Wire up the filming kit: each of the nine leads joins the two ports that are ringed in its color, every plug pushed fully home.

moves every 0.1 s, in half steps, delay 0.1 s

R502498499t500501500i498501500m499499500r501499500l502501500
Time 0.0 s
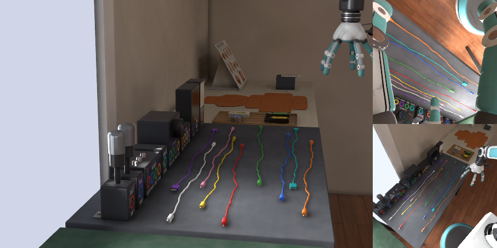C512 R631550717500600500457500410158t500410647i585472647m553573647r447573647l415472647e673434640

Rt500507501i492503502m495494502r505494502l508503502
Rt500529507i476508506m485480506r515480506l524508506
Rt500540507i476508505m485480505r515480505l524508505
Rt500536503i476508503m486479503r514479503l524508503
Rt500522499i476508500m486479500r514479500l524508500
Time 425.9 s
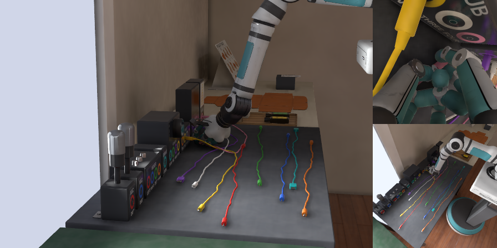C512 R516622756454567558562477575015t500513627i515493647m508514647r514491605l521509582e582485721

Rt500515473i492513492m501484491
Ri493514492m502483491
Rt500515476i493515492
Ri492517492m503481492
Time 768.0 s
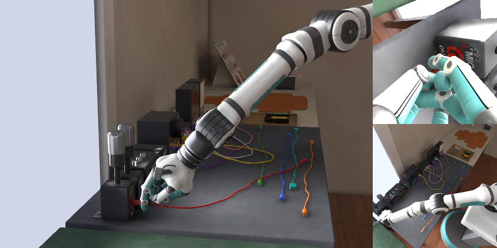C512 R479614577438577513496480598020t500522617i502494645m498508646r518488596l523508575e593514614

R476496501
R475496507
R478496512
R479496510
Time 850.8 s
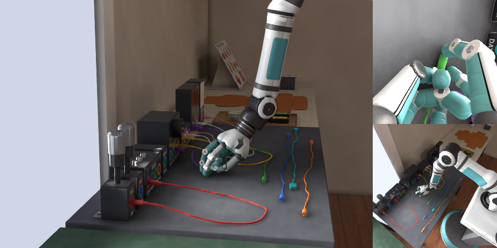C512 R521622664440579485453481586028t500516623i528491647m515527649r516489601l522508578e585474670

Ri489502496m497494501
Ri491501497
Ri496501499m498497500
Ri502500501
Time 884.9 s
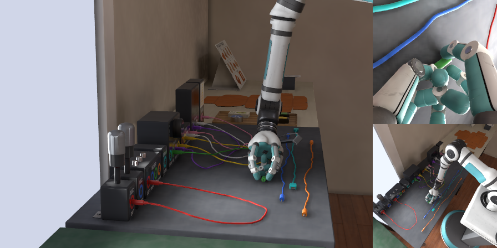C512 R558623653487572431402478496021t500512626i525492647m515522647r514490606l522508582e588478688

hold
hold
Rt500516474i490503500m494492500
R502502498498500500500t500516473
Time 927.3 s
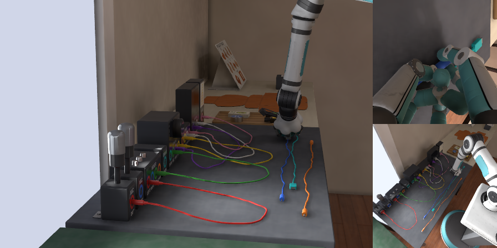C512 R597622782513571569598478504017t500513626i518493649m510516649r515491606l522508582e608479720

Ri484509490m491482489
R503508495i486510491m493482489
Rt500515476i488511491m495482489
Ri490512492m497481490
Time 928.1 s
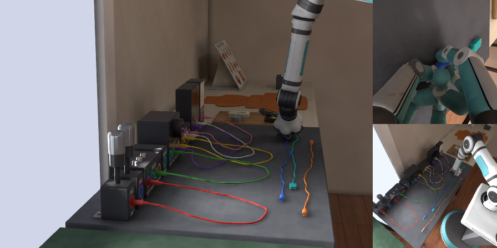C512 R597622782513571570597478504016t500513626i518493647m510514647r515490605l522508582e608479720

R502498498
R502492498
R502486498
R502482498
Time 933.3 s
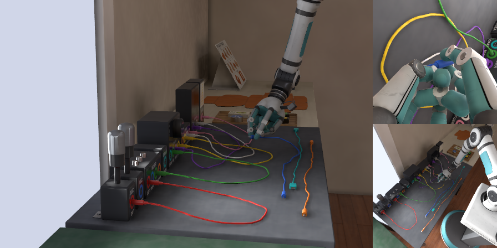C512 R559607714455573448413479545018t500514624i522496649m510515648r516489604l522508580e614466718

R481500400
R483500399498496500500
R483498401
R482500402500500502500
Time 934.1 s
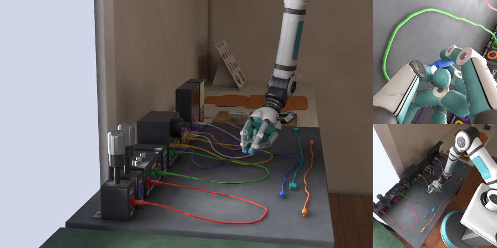C512 R550607668457573447412479543018t500514624i522496649m510515648r516489603l522508580e596462690

R478502402500512500500
R476500403500518500500
R476500403498522500500
R472502404500528502500
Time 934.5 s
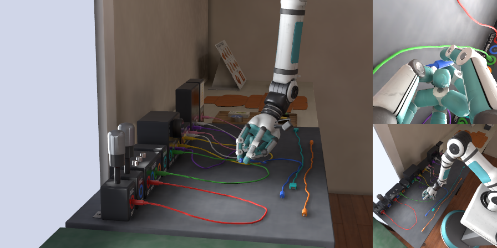C512 R544608647452574453417479552018t500514624i522496649m510515648r516489603l522508580e591462671

R468504408500532500500
R466504415500536500500
R464502425500538500500
R462502440502538498500
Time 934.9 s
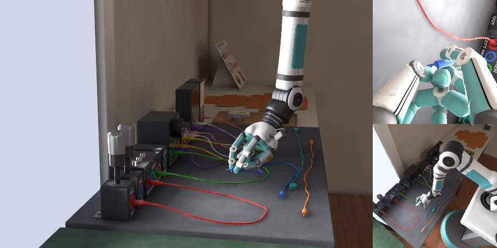C512 R536610627442574466432479570018t500514624i522496649m510515648r516489603l522508580e590463648

R462502452502538498500
R458500463502538498500
R456500474502540498500
R454500484500540498500
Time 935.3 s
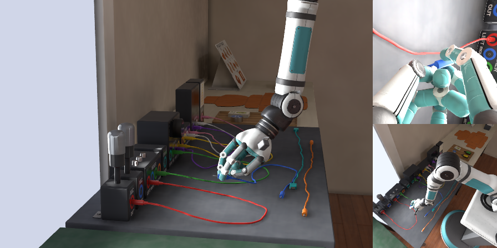C512 R529610618437576482451480585018t500514624i522496649m510515648r516489603l522508580e592464637

R454502492499538496500
R449502501501536496500
R446500504501534496500
R443502511499530494500
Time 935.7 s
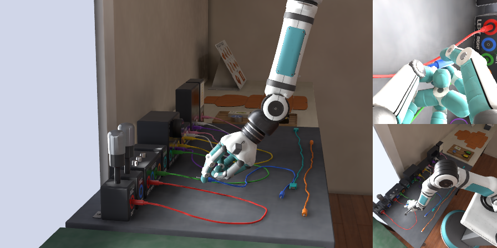C512 R516611616437578502479480596019t500514624i522496649m510515648r516489603l522508580e592469629

R436504516499524494500
R437506524499516494500
R440504528499508496500
R448502528499502496500
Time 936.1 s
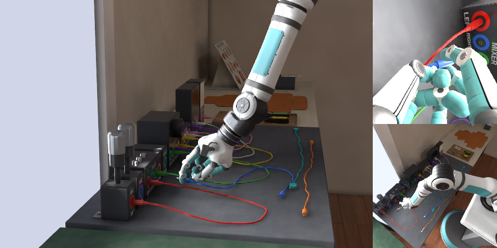C512 R502613620442581511493482598019t500514623i522496649m510515648r516489603l522508580e589476632

R456502527499500496500
R471500518
hold
hold
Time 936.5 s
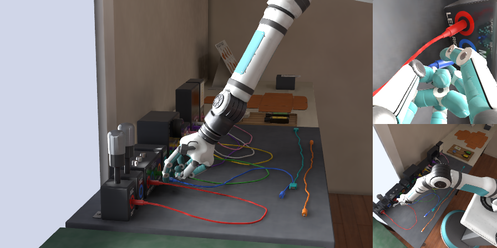C512 R494614624444582511493482598019t500514624i522496649m510515648r516489603l522508580e586480635

hold
hold
hold
R503498504
R503498506
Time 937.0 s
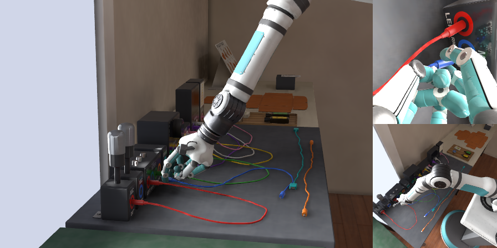C512 R494614624444582511493482598019t500515624i522496649m510515648r516489603l522508580e586480635

hold
R505496503
hold
hold
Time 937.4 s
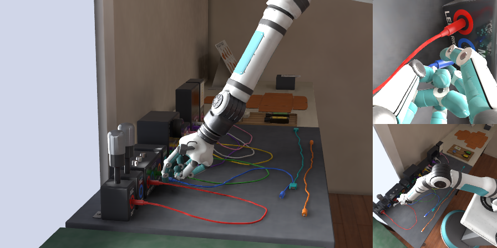C512 R494614625444582511493482598019t500514623i522496649m510515648r516489602l522508579e586479635

R503498504498490500500
R503498504496482501500
R503496506494480501500
R505498505494482501500
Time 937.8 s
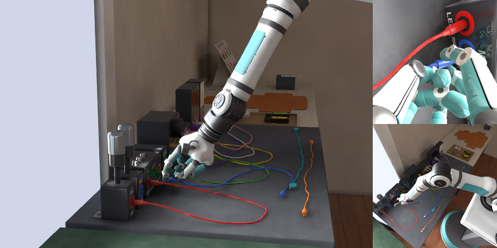C512 R494614625443582504484484597019t500515624i522496649m510515648r516489602l522508579e586478638

R505498503496484501500
R505498503496484503500
R505498503496484503500
R505498503496486501500
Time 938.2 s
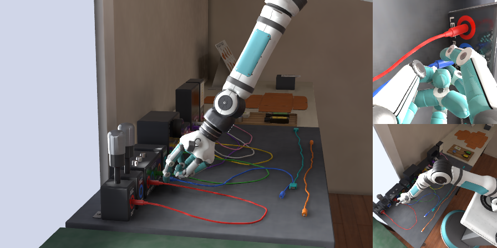C512 R495614625442581495473486595019t500515623i522496649m510515648r516489602l522508579e586477641

hold
hold
hold
hold
hold
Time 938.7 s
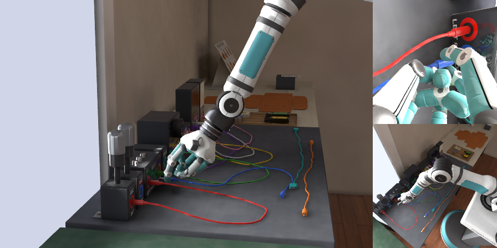C512 R495614625442581491468487594019t500515623i522496649m510515648r516489602l522508579e585477642

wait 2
R489498504501498504500
R477498506501496506500
R481500506
R489498504
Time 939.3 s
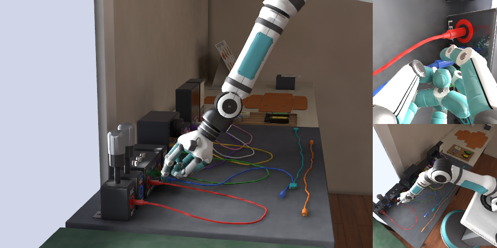C512 R491614626440580491467486593019t500515623i522496649m510515648r517489602l522508579e585479643

R493496503
R494496503
R496496501
R498496500
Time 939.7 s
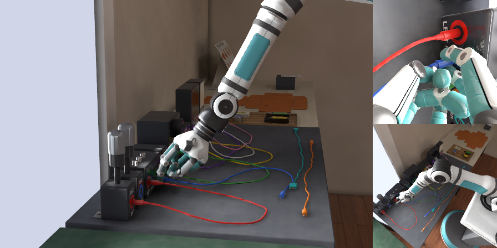C512 R489614626440580491467486593019t500515623i522496649m510515648r517489602l522508579e584480643

R500498502
R499498504
R497498505
R496498503
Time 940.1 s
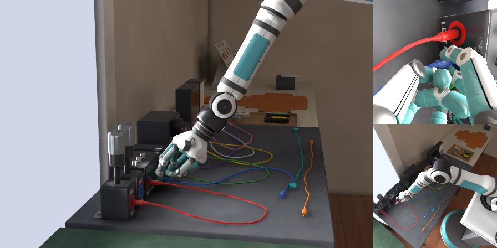C512 R489614626440580491467486593019t500515623i522496649m509515648r517489602l522508579e584480643

hold
R498496502
hold
hold
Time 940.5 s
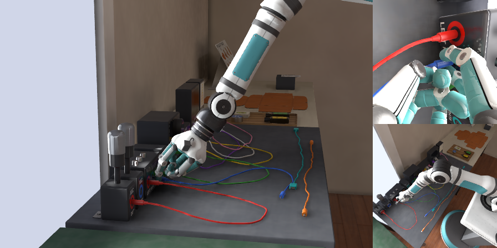C512 R488614626440580491467486593019t500515623i521496649m509515648r517489602l522508579e584481643

R494496503
R491496504
hold
hold
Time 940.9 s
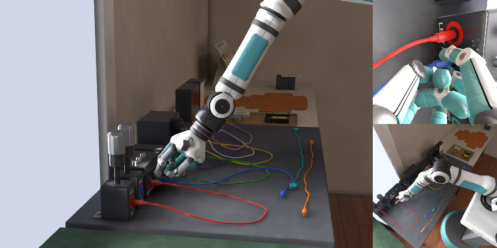C512 R487614626440580491467486593017t500515622i521496649m507513646r517488602l522508579e584481644

hold
R500496502
hold
R500498502
hold
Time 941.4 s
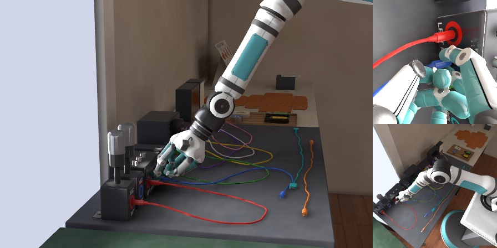C512 R487614626440580491467486593017t500515623i521496649m507513646r517489602l522508579e584481644

hold
hold
Ri499500500m505506500
Ri499500500m506508500
Ri500501500m507508500
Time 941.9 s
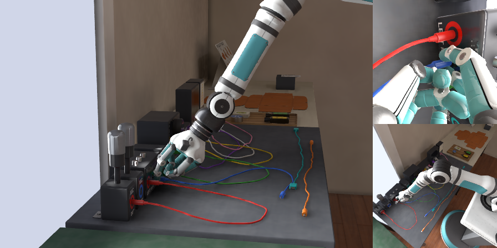C512 R487614626440580491467486593018t500515622i521496649m507514646r517488601l522508579e584481644

Rm508507499
R502496502i501502499m509508500
Ri500502500m510508503
Ri500502499m509507505
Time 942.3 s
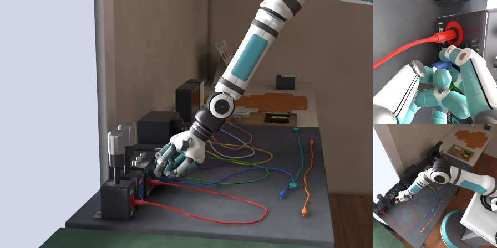C512 R488614626440580491467486593023t500515622i521496649m512520643r517488601l522508579e584481643

Ri499501499m505501504
Ri498500499m501497503
Ri497499500m499494502
Rm498493502
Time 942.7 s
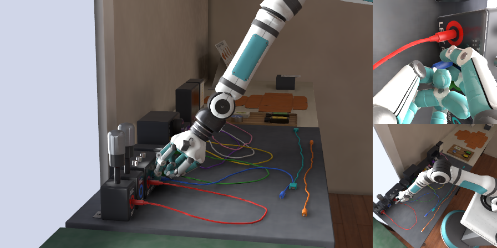C512 R487614627440580491468486594023t500516622i521496649m512520647r517488601l522508579e584481644

Ri498500501m499495501
Rm501498500
Ri500503500m503501498
R502500500500500500500
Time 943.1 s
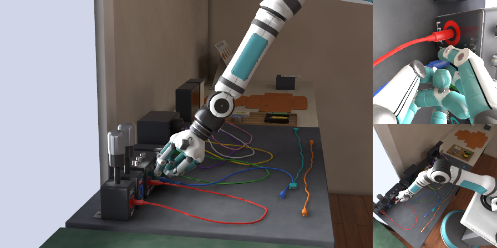C512 R487613627440580491467486594021t500516622i520494650m509517648r517488601l523508578e584481644

R506498497500504502500
R507498497500510502500
R511498496503516504500i501500499m501501500
R514498497503518504500i501499498
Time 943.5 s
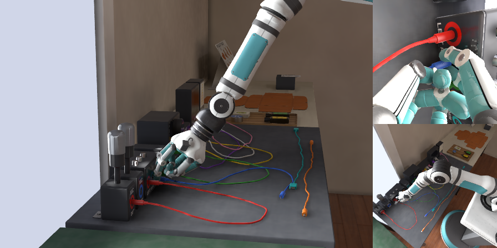C512 R488614626439579493471486595024t500516622i521497650m512520647r517488601l523508578e584481642

R518498497505520503500i501498498m500499499
R517498495505524503500i500499499m499498499
R517498495505524503500i500500501m499499500
R514498497503520504500i501499500m501500500
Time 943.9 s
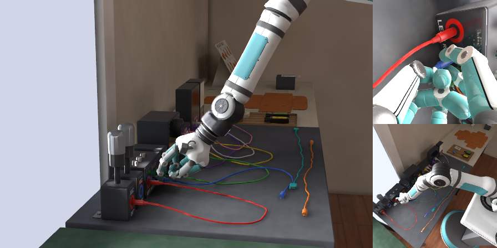C512 R490614625437577507488482598023t500516622i521495648m512520646r517488601l523508578e586481636

R510498500502512502500
Ri501498499m502500500
Ri501498499
hold
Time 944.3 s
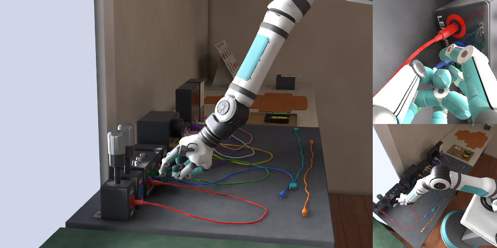C512 R492614625437577513496480598024t500516621i522494648m513519646r517488601l523508578e586481634

Ri501499499m501500500
Ri490503500m494491500
Ri490503500m494491500
Ri489503499m494491500
Ri487505496m494490498
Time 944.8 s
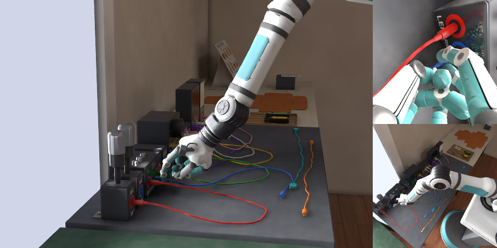C512 R492613625437577513496480598020t500516622i516494648m509515648r517488601l523508578e586481634

Ri485506494m494488497
Rm494486495
Ri494507496m497487495
Ri499507499m500489496
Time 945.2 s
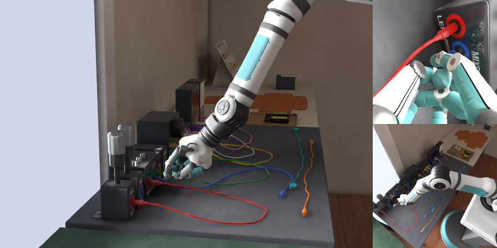C512 R492614625437577513496480598016t500516621i506494646m504511648r517488601l523508578e586481634

Ri500507499m502491497
hold
hold
R496494503
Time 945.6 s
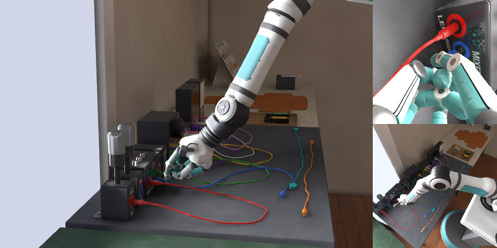C512 R492614624437577513496480598015t500516622i507494646m503509648r517488601l523508578e586481634

R493492505
R489492506
R485492507m505494499
R479492508m506496500
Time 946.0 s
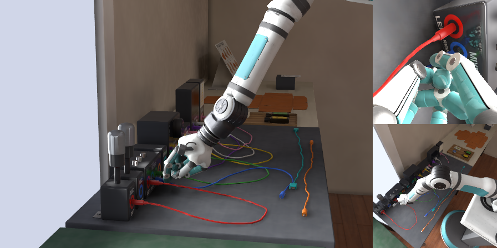C512 R491613625438577513495480598014t500516621i505493646m500508646r517488600l523508578e586481634

R473490509m507497501
R473490507m506495500
R472490505
R472490505
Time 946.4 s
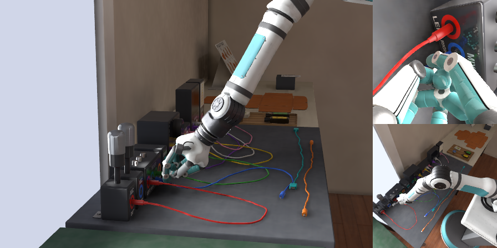C512 R490613626438578513495480598013t500516620i502490644m498507643r517488600l523508577e586482635

hold
hold
hold
Ri512511506m504492498
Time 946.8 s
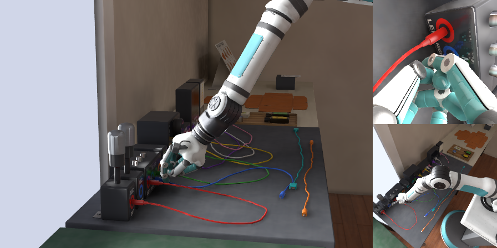C512 R488613626438577512495480598016t500517621i496489640m501510646r517488599l523508577e586483635

Ri513510507m503491498
hold
Ri514510507m502491497
R491496504i514509507
R496498503
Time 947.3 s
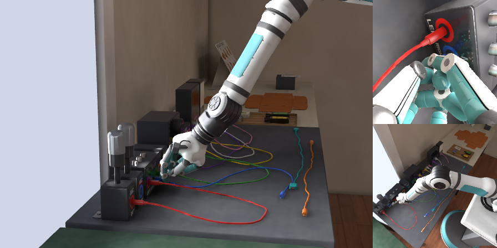C512 R488612626438577513495480598016t500517620i496489640m501510647r517488599l523508577e586482635

R500498502
R500498502
hold
hold
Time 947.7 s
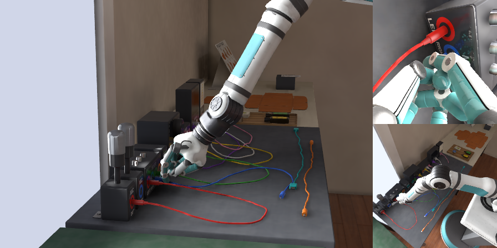C512 R488612626437577513495480598016t500517621i498489641m503510647r517488599l523508577e586482635

hold
Ri510497501m506508501
hold
Ri510497501m506508501
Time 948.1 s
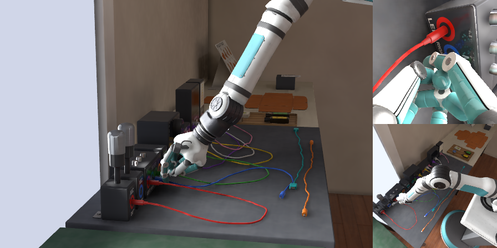C512 R488612626437577513495480598018t500517620i502488641m504512647r517488599l523508577e586482635

Ri510496500m506508500
Ri514500503m507507499
Ri516503505m506504499
Ri512505504m504501500
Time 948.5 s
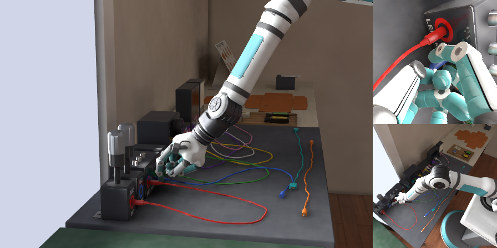C512 R488612626437577513496480598025t500517621i513485642m511521647r517488599l523508577e586482635

Ri506504502
Rm501499500
Ri501502501
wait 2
R516498497500500498500
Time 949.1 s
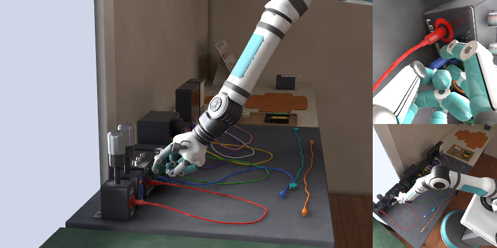C512 R488612626437577513496480598027t500517621i525492647m515521647r517488599l523508577e586482635

R526498495499500496500
R524506496499500496500
R516514499499502496500
R510510500
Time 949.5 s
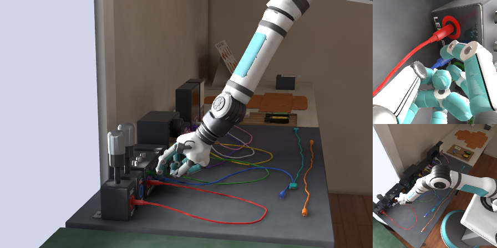C512 R491613625439578512495481598027t500517620i525492647m515521647r517487599l523508577e586481634

hold
hold
hold
Ri490503500m494492500
hold
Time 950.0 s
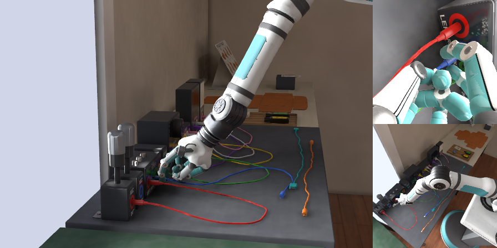C512 R492615624440579513496481598027t500517620i525492647m515521647r517487599l523508577e586481634

Ri490503500m494491500
Ri490504499m495491499
Ri491505499m496490499
Ri491507499m497490499
